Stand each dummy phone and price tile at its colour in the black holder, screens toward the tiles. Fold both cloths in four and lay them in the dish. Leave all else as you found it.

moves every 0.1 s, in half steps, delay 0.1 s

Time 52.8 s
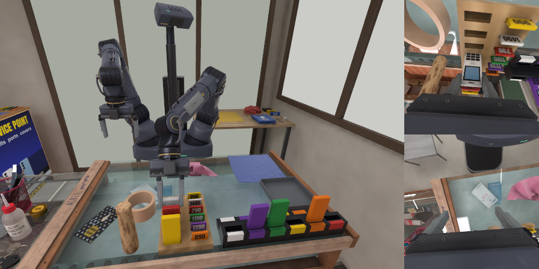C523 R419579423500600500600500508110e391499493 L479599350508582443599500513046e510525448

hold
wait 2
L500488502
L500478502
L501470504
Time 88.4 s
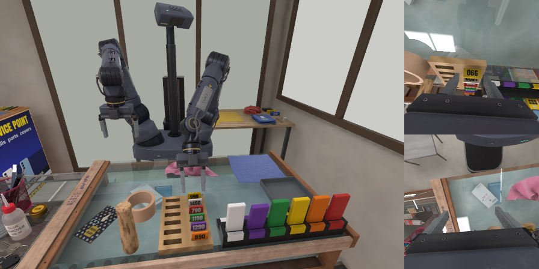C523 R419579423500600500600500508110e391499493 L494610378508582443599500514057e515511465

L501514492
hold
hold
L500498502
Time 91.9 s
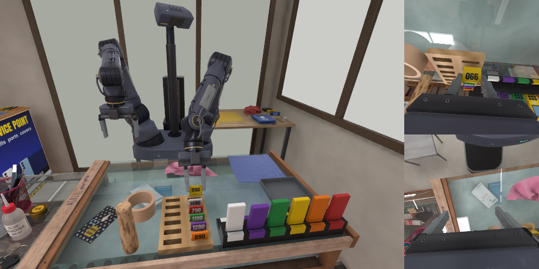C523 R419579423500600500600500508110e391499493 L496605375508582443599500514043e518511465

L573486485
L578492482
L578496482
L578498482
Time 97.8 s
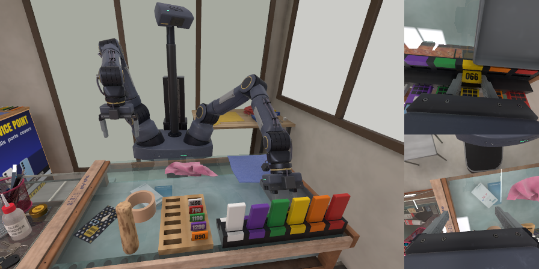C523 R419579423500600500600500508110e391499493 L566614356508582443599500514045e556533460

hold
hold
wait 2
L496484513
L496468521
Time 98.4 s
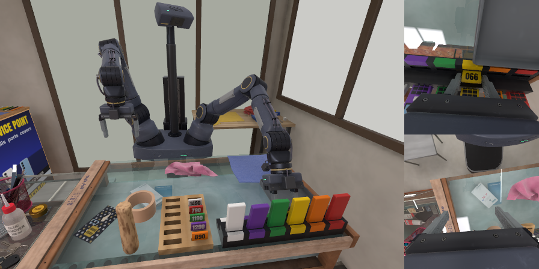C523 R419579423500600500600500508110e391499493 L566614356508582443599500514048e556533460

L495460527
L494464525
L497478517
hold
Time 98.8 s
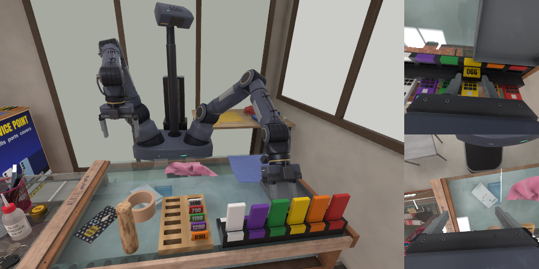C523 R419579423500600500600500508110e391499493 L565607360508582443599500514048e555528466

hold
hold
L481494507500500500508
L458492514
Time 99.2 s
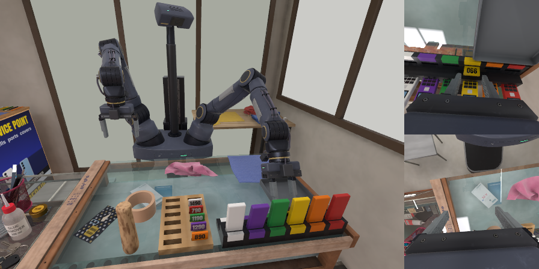C523 R419579423500600500600500508110e391499493 L565607361508582443599500514048e555527466

L429490521
L413492526
L405494525
L402496521
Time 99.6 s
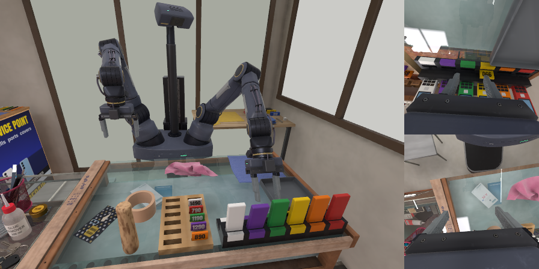C523 R419579423500600500600500508110e391499493 L548605366508582443599500514056e546519468

L400498520
L402498519
L404498519
L402498519e450484495
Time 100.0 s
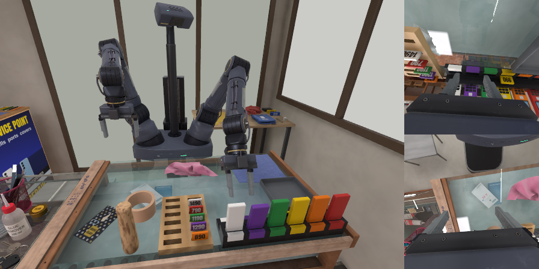C523 R419579423500600500600500508110e391499493 L530605369508582443599500514056e537515468

L404498517e452488494
L404500517e450490491
L401500514
L406500511
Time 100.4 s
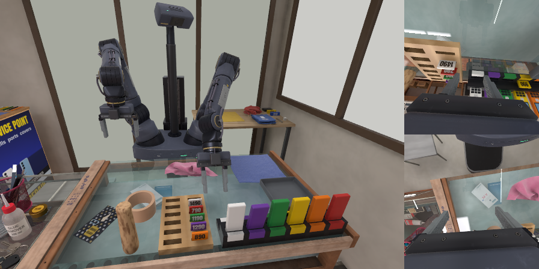C523 R419579423500600500600500508110e391499493 L509605373508582443599500514056e526511467

L424498505
L445500502
L473508495
L492520489
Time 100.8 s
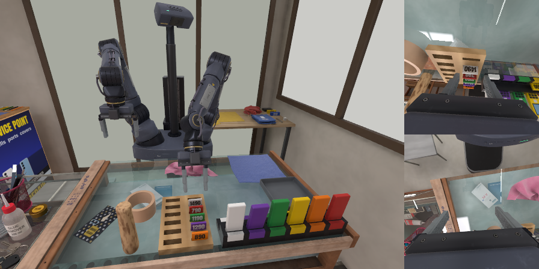C523 R419579423500600500600500508110e391498493 L494605373508582443599500514056e517511465

L503526483
L505526483
L505526483
L503524485
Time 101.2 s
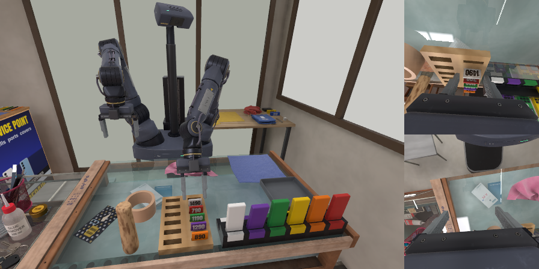C523 R419579423500600500600500508110e391498493 L495611370508582443599500514056e515514460

L503514491
L500504498
hold
hold
hold
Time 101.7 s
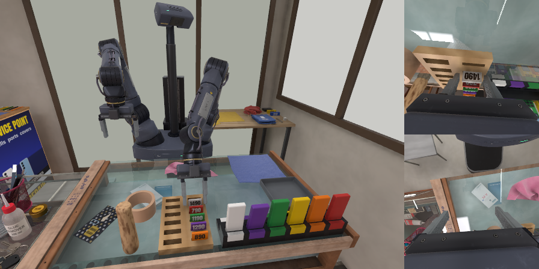C523 R419579423500600500600500508110e391498493 L495614368508582443599500514056e514516458

L500498502500500500495
hold
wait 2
L500498502500500500495
hold
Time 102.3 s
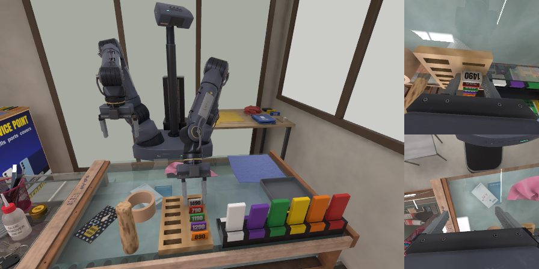C523 R419579423500600500600500508110e391498493 L495614368508582443599500514046e514516458

L500498502500500500495
hold
L500500502498500500495
hold
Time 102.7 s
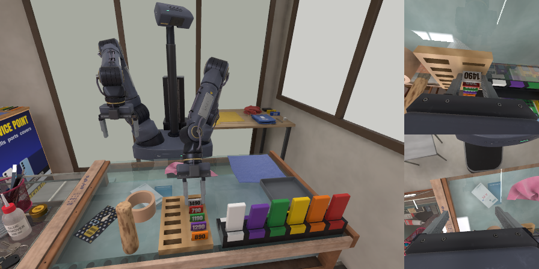C523 R419579423500600500600500508110e391498493 L495613368508582444599500514043e514516458

L500500502500500500495
hold
hold
L500490502
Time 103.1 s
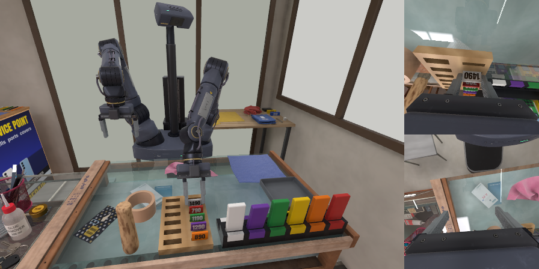C523 R419579423500600500600500508110e391498493 L495613368508582443599500514043e513516458

L500480502
L500472502
L500474502
L504470499
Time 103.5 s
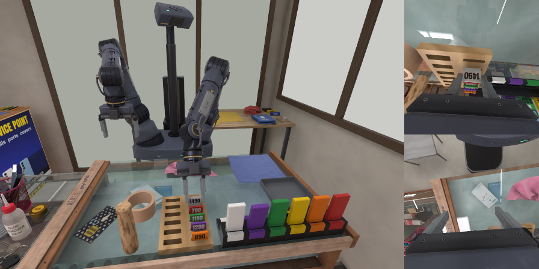C523 R419579423500600500600500508110e391498493 L495610368508582443599500514043e515515459

L511466496
L531468482
L547474469
L561482457
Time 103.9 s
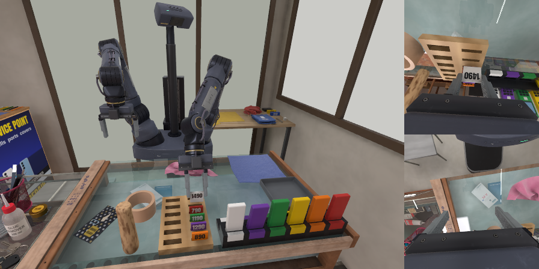C523 R419579423500600500600500508110e391498493 L498604366508582443599500514043e518514461

L567490452
L569496451
L567498456
L555502468
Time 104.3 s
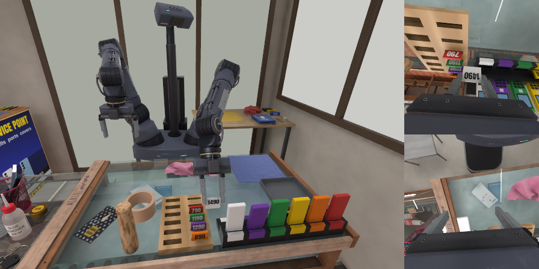C523 R419579423500600500600500508110e391498493 L511602356508582444599500514043e526519457

L542506482
L527516489
L511526496
L504524497
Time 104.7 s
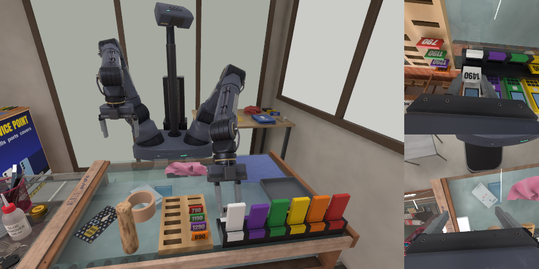C523 R419579423500600500600500508110e391498493 L520604350508582443599500514043e531523454

L500516500
L500510500
L498506502
hold
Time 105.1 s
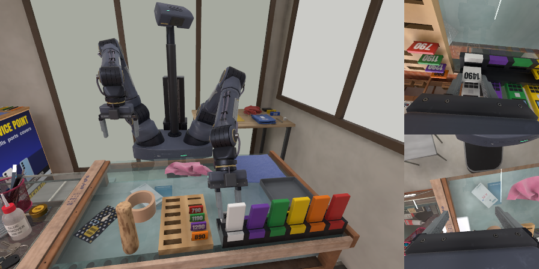C523 R419579423500600500600500508110e391498493 L521608350508582443599500514043e530525452

hold
L500498502
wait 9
L500500502
L502502500
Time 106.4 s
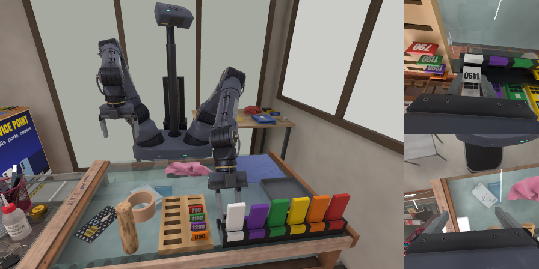C523 R419579423500600500600500508110e391498493 L521609350508582443599500514043e530525452

L502506502
L500508502
L498510502
L498510502
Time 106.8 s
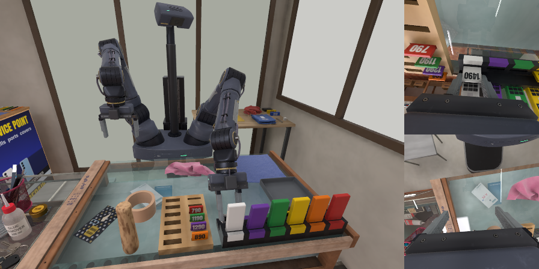C523 R419579423500600500600500508110e391498493 L521610350508582443599500514043e530526451

L500510502
L500510502
L500512502
L498512502
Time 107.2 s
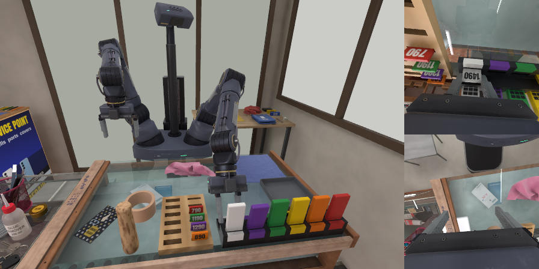C523 R419579423500600500600500508110e391498493 L521613350508582443599500514043e530527451

L498510502
L500498502
hold
hold
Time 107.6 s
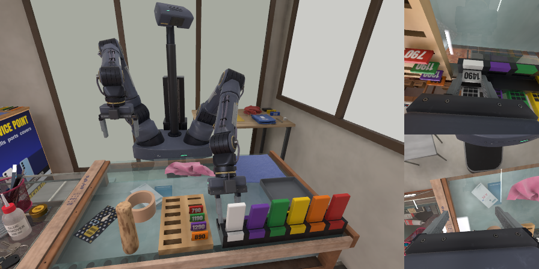C523 R419579423500600500600500508110e391498493 L521613350508582443599500514043e530527450

hold
hold
hold
L498498502500500500510
L498498502500500500505
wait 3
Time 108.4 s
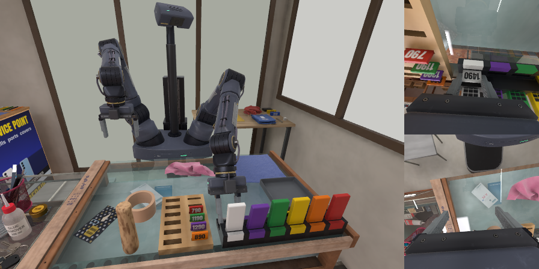C523 R419579423500600500600500508110e391498493 L521613350508582443599500514050e530527450

hold
hold
hold
hold
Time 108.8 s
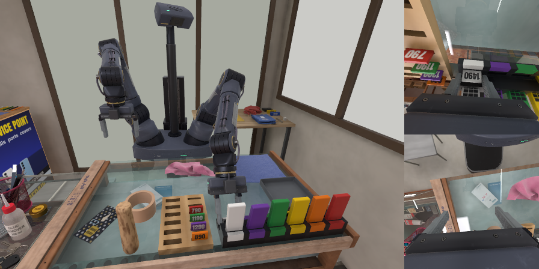C523 R419579423500600500600500508110e391498493 L521613350508582443599500514048e530527450

L498484513
L498470523
L497462527
L496464525
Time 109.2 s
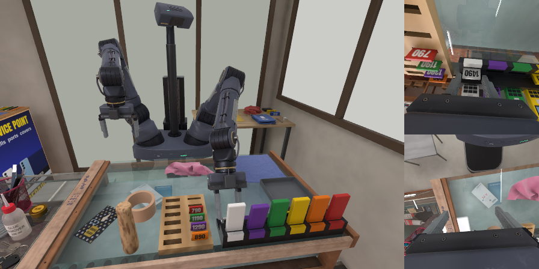C523 R419579423500600500600500508110e391498493 L521610352508582443599500514048e530525452

L497476517
hold
hold
hold
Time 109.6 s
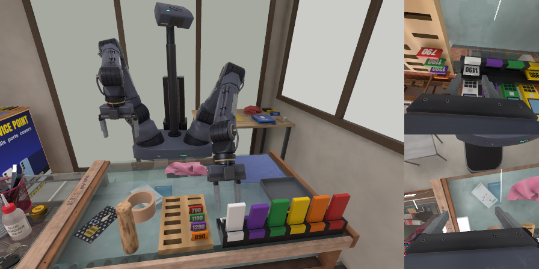C523 R419579423500600500600500508110e391498493 L520606355508582443599500514048e530521456

hold
hold
hold
hold
hold
